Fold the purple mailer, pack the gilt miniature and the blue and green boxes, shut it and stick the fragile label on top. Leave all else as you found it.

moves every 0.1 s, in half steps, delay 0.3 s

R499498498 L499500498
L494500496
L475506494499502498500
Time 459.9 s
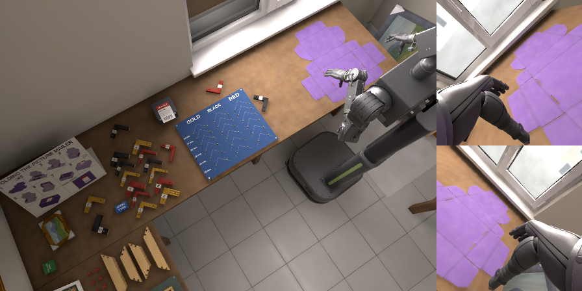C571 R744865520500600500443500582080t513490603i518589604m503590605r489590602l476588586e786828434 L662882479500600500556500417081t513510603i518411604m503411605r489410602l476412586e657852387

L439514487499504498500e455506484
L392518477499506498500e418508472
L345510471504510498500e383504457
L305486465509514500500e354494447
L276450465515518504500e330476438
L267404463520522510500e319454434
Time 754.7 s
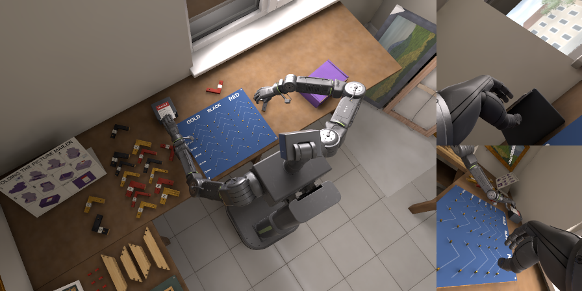C571 R555872442483599499402483495026t513520605i518558605m503559605r490559603l477561592e655819422 L428901431461547579521588458033t513483604i518438605m503438605r490437602l477435592e475868324

Lt499497500i500505500m500504500r500505500l500505500
Lt499497500m500504500r500505500l500505500
Lt500497500i500503500m500504500r500505500l500505500
Lt500497500i500505500m500504500r500505500l500505500
Lt500496500m500505500r500505500l500505500
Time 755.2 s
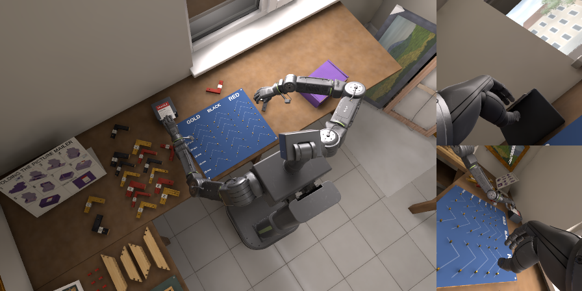C571 R555872442483599499402483495026t513520605i518558605m503559605r490559603l477561592e655819422 L428901431461547579521588458019t513478604i518447605m503445605r490446602l477444592e475868324

Li500504500m500505500r500505500l500505500
Lt500496500i500499500m500505500r500505500l500505500
Lt500496500i500499500m500505500r500505500l500505500
Lt500496501m500499500r500500499
Lt500496501r500499499
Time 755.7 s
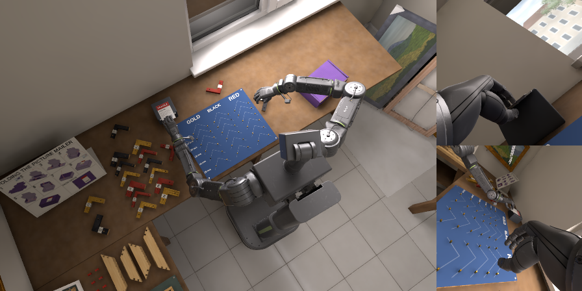C571 R555872442483599499402483495026t513520605i518558605m503559605r490559603l477561592e655819422 L428901431461547579521588458009t513473604i518452606m503451605r490453602l477452592e475868324

Lt500495500m500499499
Li500501499m500501499
Lt501492497i500505498m500503499r500501500
hold
Lt501493497i499505499m500504499
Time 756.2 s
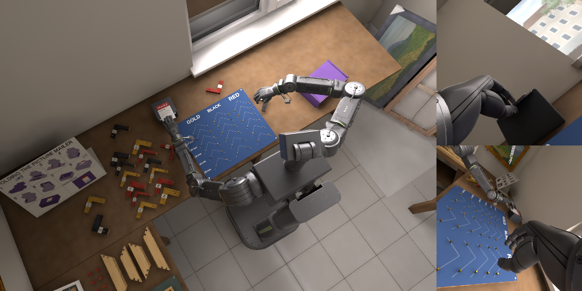C571 R555872442483599499402483495026t513520605i518558605m503559605r490559603l477561592e654819422 L428901431461547579521588458003t513467605i518450606m503451605r489453602l477456592e475868324

Li499505499r500502499
Lt500493497m500505498
Lt501491497i500506498
L501498497t501490496
L500488496
L501474493t501489495i500507497m501506498r501502499
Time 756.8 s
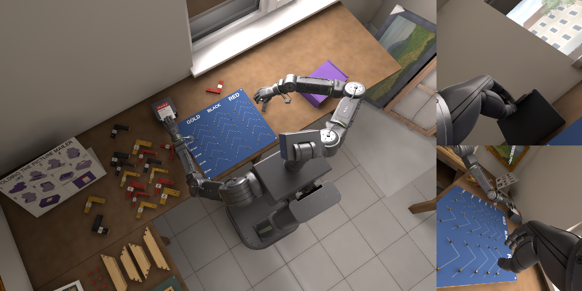C571 R555872442483599499402483495026t513520605i518558605m503559605r490559603l477561592e654819422 L428901431461547579521588458000t513464604i517453605m503452605r489454602l477456592e475868325

L503462492t501488495i499508497
L504454489t501487495i499508497
L505444491t501487494i499509496
L505436491t501487494i500510496m500505498
L505426491503502501500t502486493i500511495m500506497
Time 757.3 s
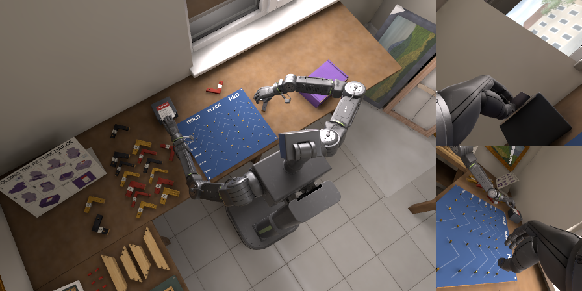C571 R555872442483599499402483495026t513520605i518558605m503559605r490559603l477561592e655819422 L429897430461548579521588457000t513462603i517453605m504454605r490454601l477456592e475869322

L507420486
L511408482t502484492i499512495
L523400474
L550412461503500501500t502482491i498513495m501507496r500501500
L580434449504498503500
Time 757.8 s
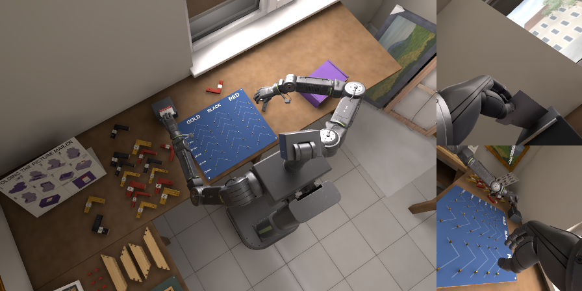C571 R555872442483599499402483495026t513520605i518558605m503559605r490559603l477561592e654819422 L429883428461547579521588458000t513461603i519454605m503454605r490455601l477456592e477871316

L607462441506496504500t502480490i498514494m501508496
L621482437507496506500t502479489i498515493m500508496r500501500l500501500
L630494437509496505500
L633498440508496503500t503478488i499517492m500509496r500502499
L636498441508496503500t504477487i503518491m501509495
